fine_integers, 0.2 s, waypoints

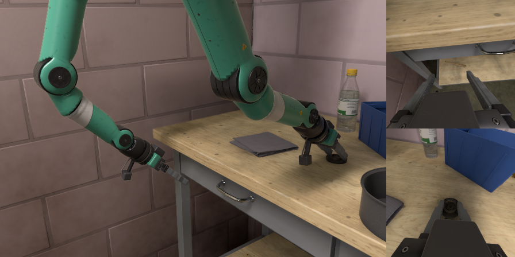R 530 -144 922, 78 8 -62, 10 -99 1, 33. L 213 199 815, 72 0 -70, 0 -100 0, 80. Base. Camera -285 -654 1287, 53 79 -30, 83 -56 -3
53008,-14448,92210,-27908,-1466,-13475,3289,21343,19950,81504,-28928,61,-12218,8000,0,0,0

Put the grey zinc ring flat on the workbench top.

53030,-14446,92260,-27913,-1456,-13462,2672,21343,19951,81494,-28928,64,-12218,8000,0,0,0
